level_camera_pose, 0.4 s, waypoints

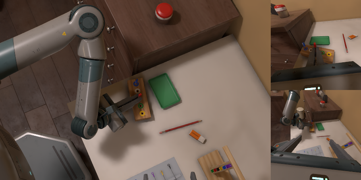R 174 1057 61, -4 65 76, 100 1 5, 128. L 94 1273 366, 70 49 52, 60 0 -80, 5. Camera 1323, 7 95 30, 100 -7 0
R544764265496565576600501505128 L524818341570549552560500420005

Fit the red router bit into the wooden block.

R544764265496565576600500505128 L524818341569550552560500420000
